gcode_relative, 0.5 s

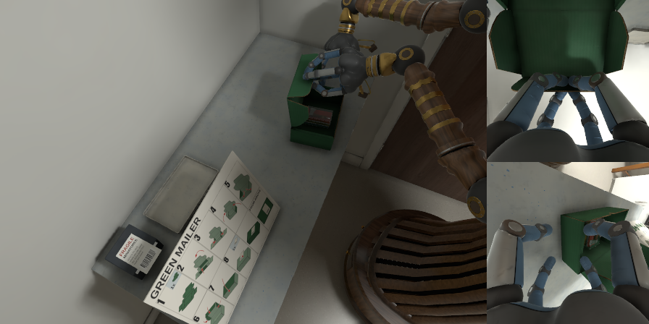R 697 -204 70, -22 60 -77, 47 75 46, 88, tips 0 -54 179, 54 0 179, 0 54 179, -54 0 179. L 713 -25 236, 85 30 -44, -53 56 -64, 10, tips 0 15 177, 14 1 177, -1 -15 177, -14 -2 178. Base. Camera 387 660 972, 36 -36 -86, -79 -61 -7

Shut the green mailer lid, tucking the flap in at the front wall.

T1 G91 G1 X0.3 Y-0.3 Z-0.3 A0.0 B0.0 C0.0 S87.0
T2 G91 G1 X-24.2 Y13.3 Z49.4 A-17.9 B18.4 C-3.2 S70.3
T2 M100 (thumb) 0.0 31.1 2.2
T2 M100 (index) 32.5 -1.1 2.2
T2 M100 (middle) 0.1 -31.7 2.0
T2 M100 (ring) -33.0 1.2 0.8
